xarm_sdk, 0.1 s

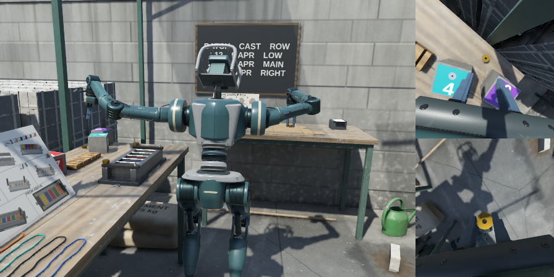R 471 -434 132, 0 0 -100, -37 -93 0, 28. L 134 765 198, 0 20 -98, 91 41 8, 44. Base. Camera -1617 -158 475, 97 12 -21, 13 -99 2
right.set_servo_cartesian([471.4, -433.9, 131.7, 179.7, 0.0, -21.8])
right.set_gripper_position(218)
left.set_servo_cartesian([133.8, 765.4, 198.0, 175.2, -10.4, 114.9])
left.set_gripper_position(341)
base.move(0.0, 0.0, 0.0)

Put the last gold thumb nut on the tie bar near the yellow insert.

right.set_servo_cartesian([471.4, -433.9, 132.0, 179.8, 0.0, -21.8])
right.set_gripper_position(3)
left.set_servo_cartesian([135.2, 772.9, 187.1, 176.1, -8.5, 114.7])
base.move(0.0, -0.1, 0.0)
